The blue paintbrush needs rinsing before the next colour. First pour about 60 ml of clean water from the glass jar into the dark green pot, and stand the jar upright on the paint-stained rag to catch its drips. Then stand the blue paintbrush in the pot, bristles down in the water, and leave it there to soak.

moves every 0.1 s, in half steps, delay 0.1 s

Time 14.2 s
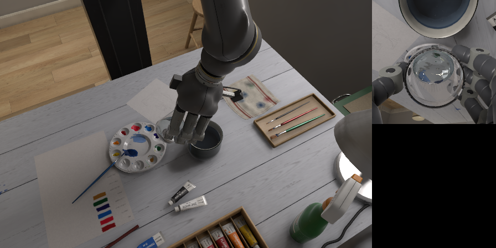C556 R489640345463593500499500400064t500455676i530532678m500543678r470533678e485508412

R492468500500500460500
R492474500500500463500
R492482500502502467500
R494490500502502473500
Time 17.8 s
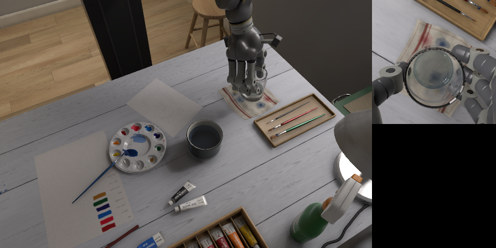C556 R545655394532592478443500418064t500455676i530532678m500543678r470533678e489499426

hold
hold
hold
hold
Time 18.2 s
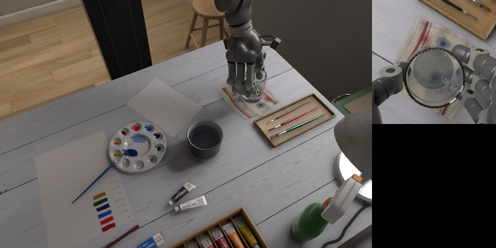C556 R545656394532592478443500418064t500455676i530532678m500543678r470533678e490501424

R500502500t500513499i500495499m500492499r500494499
Rt500502504i500515504m500505503r500511502
Rt500476506i500553501m500521504r500549502
Rt500458501i500574490m500540501r500580486
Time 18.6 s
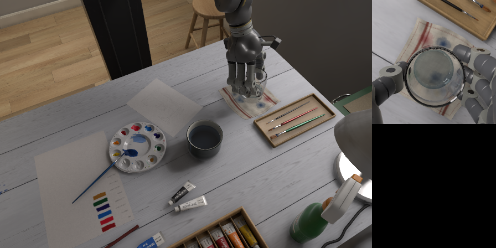C556 R545656394532592478443500418067t500455677i530538681m500546680r470538680e490501424

Rt500455497i500576475m500541497r500570482
Ri500548476m500528496r500541482
Rt500486497i500522486m500513497r500517489
Rt500494498i500508494r500511492
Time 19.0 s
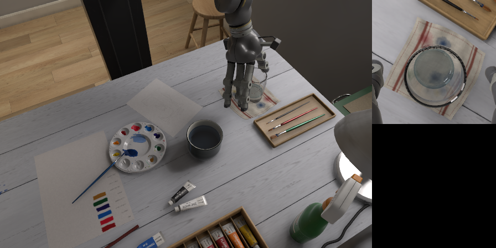C556 R545656394532592478443500418152t500412678i530619661m500588679r470614665e490501424

Rt500495498i500503497r500509493
R500490500t500506499i500502498m500491500r500507495
R500470500t500510499m500488500
R500444500t500511500m500489500
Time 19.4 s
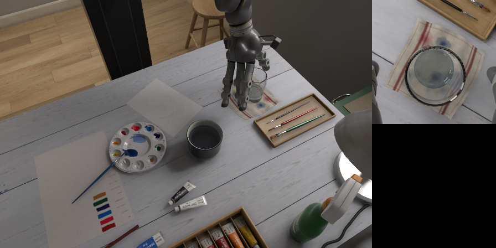C556 R545655394532592478443500418151t500411677i530624657m500585679r470624657e490500425

R499422501t500509499m500490499
R484418490500506500500t500508499m500489499
R461430474501518501500t500507500m500489500
R438458457501526501500t500507500m500488500
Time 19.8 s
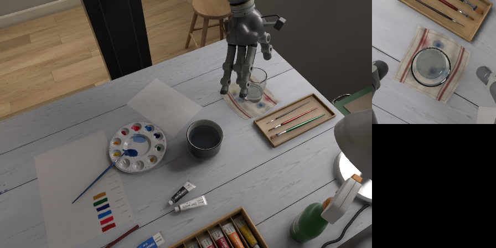C556 R544641393532592477442500419127t500422676i530624657m500573678r470625657e484490435

R420490447500534503500t500507500m500487500
R411510442500538503500t500507500m500488500
R411516442501538501500t500508499m500488500
R410514440501538501500t500508499m500488499
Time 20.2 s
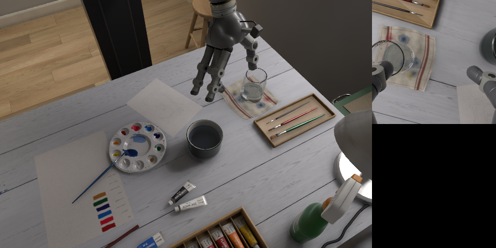C556 R525637381524593471422500438103t500431676i530624657m500557678r470625657e479485438

R410514440500536503500t500509500m500488495
R411514442501536504500t500509500m500488490
R411514442501538504500t500510500m500486483
R411514442500538503500t500510500m500488487
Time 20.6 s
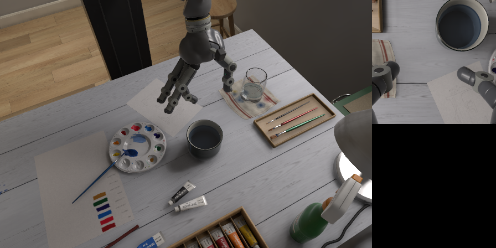C556 R505640368513593467408500462078t500440676i530624657m500541671r470625657e477487432

R411514442500538503500t500510500m500490492
R411514442500536503500t500511494m500490498
R413514440500536503500t500512489m500494499
R411514442500538503500t500512485m500494500
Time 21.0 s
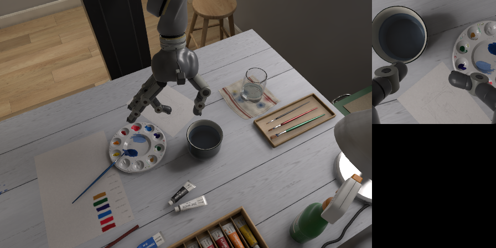C556 R485643355502594465401498490052t500452674i530624657m500528660r470625657e477490426

R411512442500538503500t500513486m500496500e511530469
R411512442500536503500t500510491e511534466
R410514440500536503500t500508496e519540465
R414514442500538503500t500506499e521546465
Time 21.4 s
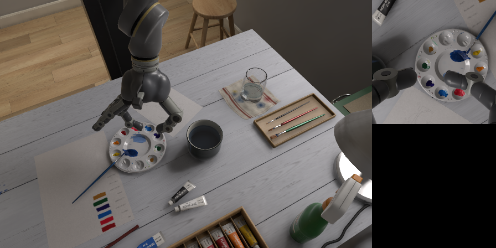C556 R465646342491594467402497518032t500467658i530624657m500523660r470625657e479497419

R413512440500538503500t500505501e521552462
R410512440500536503500
R413514440501536501500t500504499i500498502m500496498r500498501
R415514443501536501500t500503500i500501500m500500499r500500499
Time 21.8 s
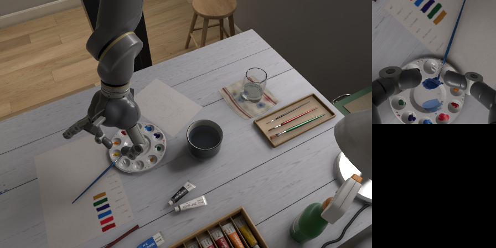C556 R445649329481594472411495545027t500472658i530624657m500522660r470625657e483508410

R421512446500534503500t500501499i500499501m500497499r500499500
R432508454500528503500t500503499i500495505m500495498r500496504
R451506467499520501500t500501500i500500499m500501501r500501500
R470504481499510501500m500503501
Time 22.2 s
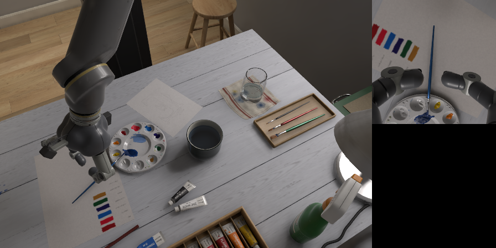C556 R429651318474594479424494565020t500475657i530621661m500518658r470622659e484522400

R489502494499504501500i500504496
R499500499r500501499
hold
hold
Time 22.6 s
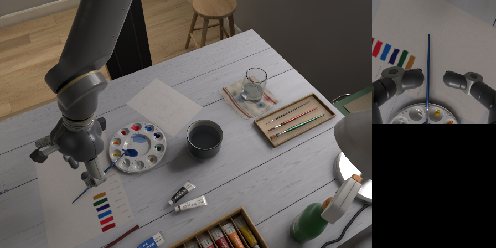C556 R427652317473594479426494568024t500475658i530625657m500522660r470624657e483525398

R501516499
R504534499500498500500
R503550497500496500500
R503556497
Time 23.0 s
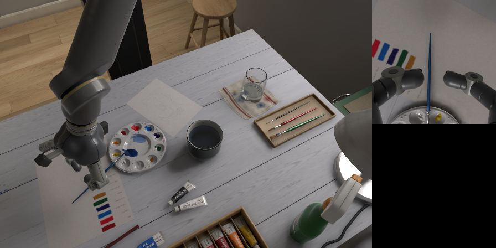C556 R427657317473594479426494567024t500475658i530624657m500522660r470625657e483527397

R503556500
R501548499
R500534500
R500522500
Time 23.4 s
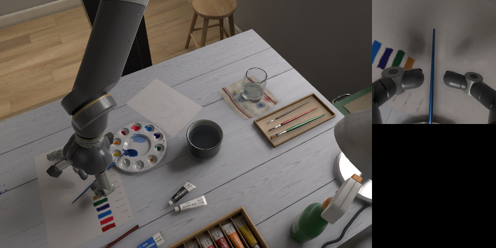C556 R427668316473594479425494566024t500475658i530624657m500522660r470625657e482534393

R500516500
R500514500
R500508500500498500500
hold
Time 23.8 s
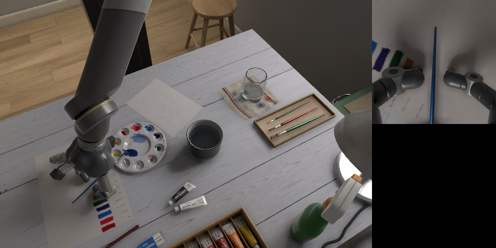C556 R427671316473594478425494566023t500476657i530624657m500522660r470625657e482537392

hold
Rt500504501m500495500
hold
Rt500504501
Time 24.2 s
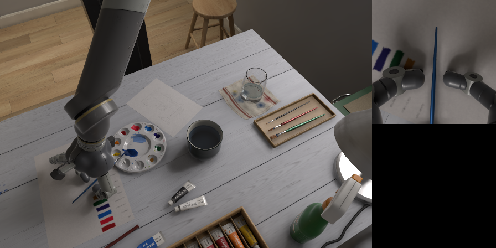C556 R428671316474594478425494566022t500476657i530624657m500522660r470625657e481537392

Rt500503501m500495500
R497504503t500502501m500495500
Rt500502501
Rt500503501m500495500
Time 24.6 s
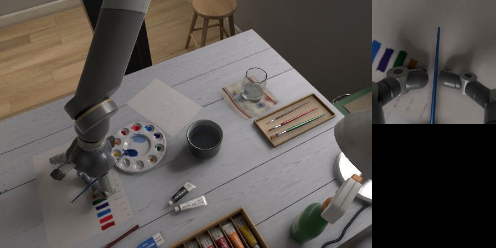C556 R428671316474594478425494566010t500481657i530624657m500515660r470625657e481537392

Rt500503501m500495500
Rt500503501m500495500
Rt500503501m500495500
Rt500503500m500495500
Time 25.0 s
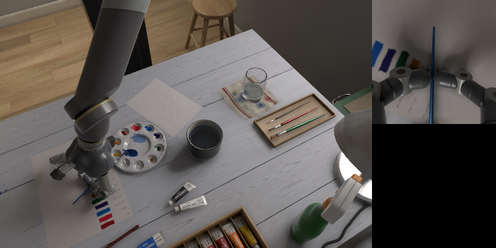C556 R427671316474594478425494566002t500484657i530624657m500509660r470625657e481537392

Rt500504500m500499500
Rt500501500i500499501m500498499r500499501
Rt500502499i500495504m500495497r500495504
Ri500493506m500494497r500493506
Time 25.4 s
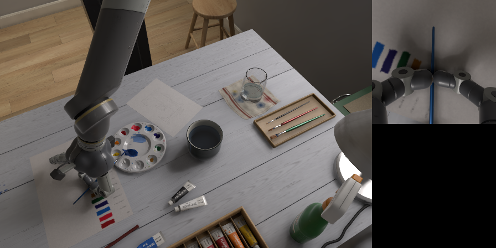C556 R427671316474594478425494566000t500486657i530624657m500508661r470625657e481537392

Rt500502499i500492506r500493506
Rt500503499i500492506m500494497r500492506
Ri500492506
Ri500492505r500492506
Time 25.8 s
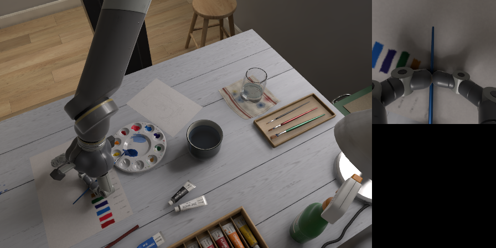C556 R427671316473594478425494566000t500486657i530615664m500507660r470622660e482537392

R500498500i500492505r500492506
R500484500i500492505
R500470500i500492505r500492506
R500460500i500493504r500492505
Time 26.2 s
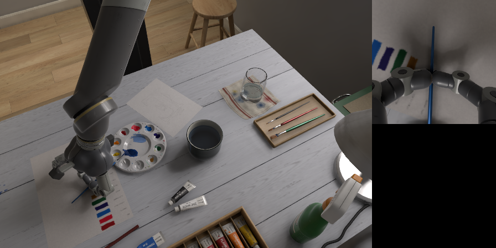C556 R427669316473594479425493565000t500486658i530606670m500507660r470615665e482536392

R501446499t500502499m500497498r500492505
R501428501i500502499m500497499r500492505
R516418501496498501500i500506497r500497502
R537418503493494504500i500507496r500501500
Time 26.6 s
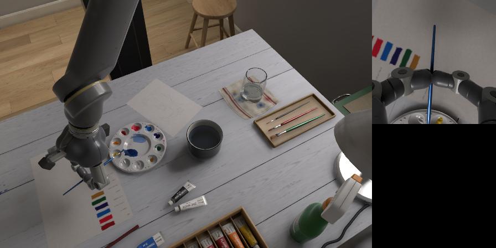C556 R428655316473594477425494565000t500486658i530602673m500507660r470606670e483528396

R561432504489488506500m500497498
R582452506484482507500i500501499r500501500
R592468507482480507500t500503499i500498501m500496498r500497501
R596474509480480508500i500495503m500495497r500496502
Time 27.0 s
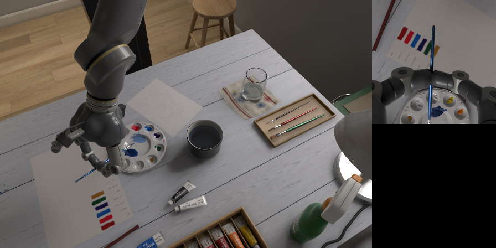C556 R442642317473590465418498557000t500486658i530607670m500506660r470608670e490517408

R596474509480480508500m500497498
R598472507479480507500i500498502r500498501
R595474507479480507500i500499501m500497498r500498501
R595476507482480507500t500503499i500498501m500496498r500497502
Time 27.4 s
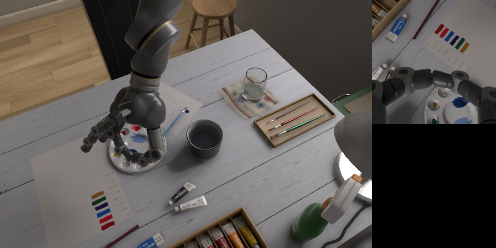C556 R464636318475581448410501544000t500487658i530603672m500506659r470604672e500513423

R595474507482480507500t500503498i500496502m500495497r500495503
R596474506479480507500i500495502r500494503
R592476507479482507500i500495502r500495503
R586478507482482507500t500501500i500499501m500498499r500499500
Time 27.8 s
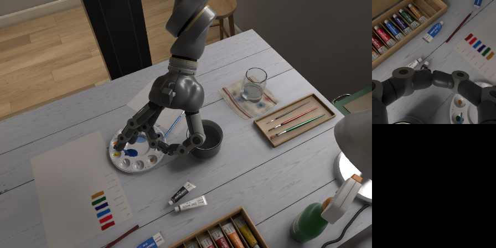C556 R485630319480572433404501530000t500487657i530599674m500506659r470599674e509514437

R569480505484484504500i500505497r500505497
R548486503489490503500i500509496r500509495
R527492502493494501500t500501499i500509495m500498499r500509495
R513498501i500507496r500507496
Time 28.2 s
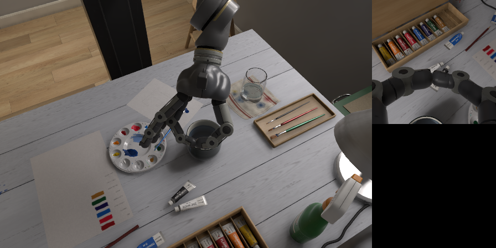C556 R498626320485564425402500520000t500487658i530604672m500506660r470604672e516519448

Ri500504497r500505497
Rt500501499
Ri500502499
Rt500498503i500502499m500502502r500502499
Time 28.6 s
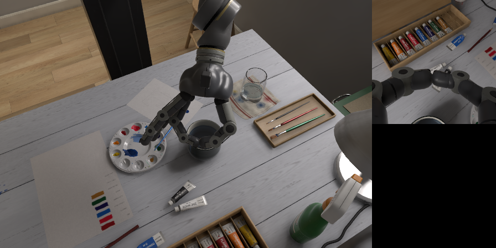C556 R499626320485563424402500519000t500486658i530609669m500506660r470609669e516519448

Rt500483514i500505497m500518513r500505497
Rt500456522i500509493m500546523r500510493
Rt500434518i500512490m500570518r500512490
Rt500438507i500511491m500566506r500511491
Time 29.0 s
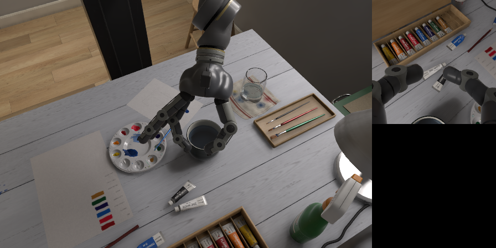C556 R499626320485563424402500519026t500473670i530614666m500523673r470614666e516519448

Rt500457498m500543496
Rt500478495m500520495
hold
hold
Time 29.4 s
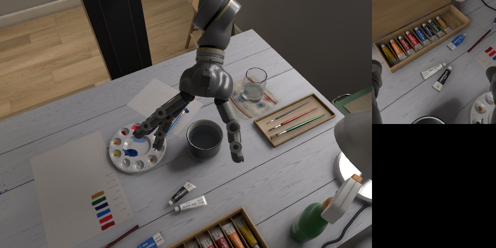C556 R499626320485563424402500519152t500411677i530625657m500589679r470625656e516519448

R491502511504504499500t500505499m500492500
R483504525510508496500t500510499m500489500
R474506539516514493500t500510499m500489499
R466510551521518490500t500509499m500490499
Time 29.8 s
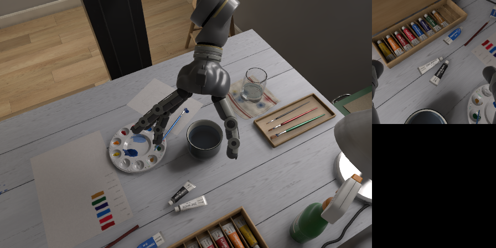C556 R497627324483567428403502524140t500417677i530625657m500581679r470625656e516518450

R460514559526522489500t500507499m500490499e490478513
R456518563527524487500t500507500m500488500
R453524563528524489500t500506500m500488500
R456528563528522489500t500507500m500487500
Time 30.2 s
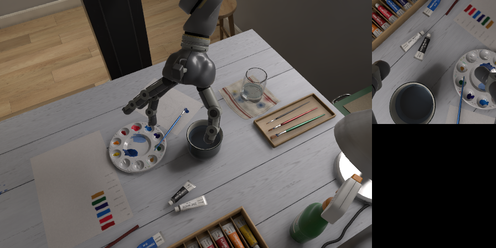C556 R488630338480581444408505540119t500426676i530625657m500568678r470625656e514513452

R456536563528522489500t500507500m500488500
R456540563527524487500t500508500m500488500
R457542559527522487500t500508500m500488500
R463540554526520489500t500509500m500488500
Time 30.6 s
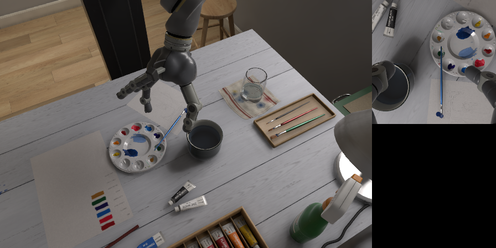C556 R479639352480591465417503556097t500433676i530625657m500554678r470625656e510509448

R470530541520516492500t500509500m500489500
R480520528514510494500t500510500m500495500
R489510514t500510500m500496500
Rt500510500
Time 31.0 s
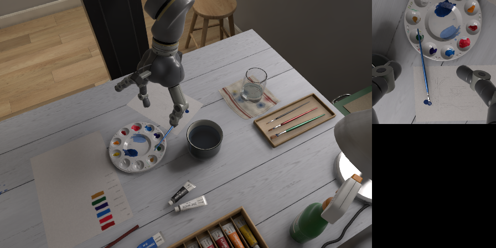C556 R473645360482596478423500564077t500443676i530625657m500543678r470625656e506507441

Rt500511500m500498500
Rt500500499
Rt500502499i500497503m500493499r500497502
Rt500504500i500500501m500499500r500499500
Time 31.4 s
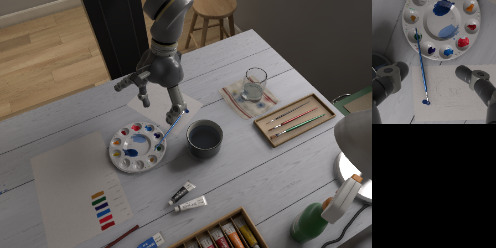C556 R473645361483596479423500564067t500451676i530625657m500541678r470625657e506507441

Rt500505500
Rt500505500i500501499
R501508501501502499500t500501500m500499500
R501522504506506494500t500503499i500499501m500494499r500499501
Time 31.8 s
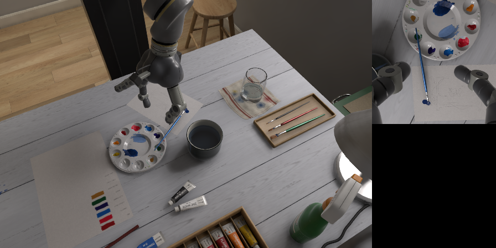C556 R473645361483596479423500564062t500455676i530624658m500540678r470624657e506507441

R501538507509510492500t500502500i500502498m500501500r500500501
R501552510511512489500
R503558508511512489500i500502498r500501500
R503554506507508490500i500502498
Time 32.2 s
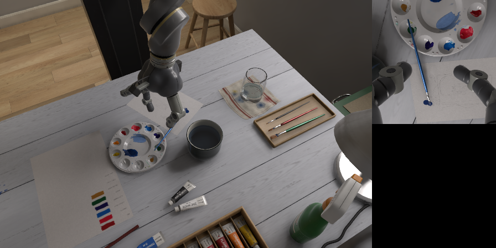C556 R474655363488598487428500570059t500457676i530623659m500539678r470625657e505510433

R501548504503504494500i500503497
R501538501
R500530500
R499524501
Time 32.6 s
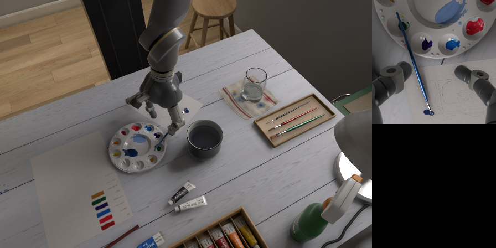C556 R474665363490599490430501572060t500457676i530622659m500540678r470624658e504516425

R499516501
R500506500
hold
Rm500501501
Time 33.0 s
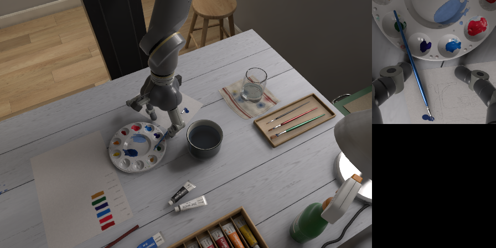C556 R474667363490599490430501572060t500457676i530622659m500540677r470624658e504518423

hold
hold
R501502499t500505500i500502498m500496501
R501500499
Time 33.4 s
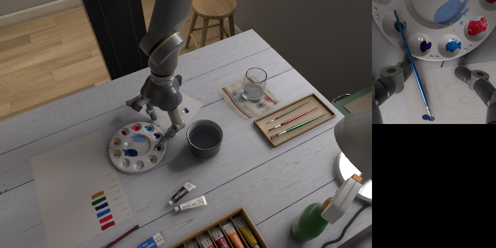C556 R474667363490599490430500572060t500457676i530622659m500540677r470624658e504518423

hold
Rt500505500m500495500
Rt500505500m500495500
Rt500505500m500495500
